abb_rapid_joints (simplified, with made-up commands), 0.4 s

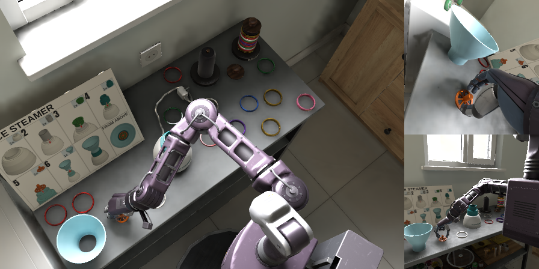R joints 91 19 -111 111 44 -56 77, 459 72 24, 0 0 -100, 82 57 0, 33, tips 12 17 104, 20 62 106, 5 62 105, -8 34 56, -18 33 50. Torso joints 610. Base. Camera 167 222 1306, 16 -37 -91, -84 -53 7
MoveAbsJ [90.8,19.2,-111.4,111.2,44.0,-55.5,76.9], v10, fine, tool0;
g_MoveTo 32.6;
Set_thumb [12.4,16.8,104.2];
Set_index [20.3,62.0,105.5];
Set_middle [5.2,62.0,105.1];
Set_ring [-8.2,34.0,55.7];
Set_little [-18.1,33.1,50.3];
Set_torso [609.7];
Set_base [0.0,0.0,0.0];

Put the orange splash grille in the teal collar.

MoveAbsJ [90.9,19.1,-111.3,111.3,44.1,-55.6,76.9], v10, fine, tool0;
g_MoveTo 17.3;
Set_thumb [12.5,24.2,104.2];
Set_index [20.3,51.7,105.6];
Set_middle [5.2,53.4,105.1];
Set_ring [-8.2,34.0,55.8];
Set_little [-18.0,33.2,50.4];
Set_base [-0.1,-0.1,0.0];
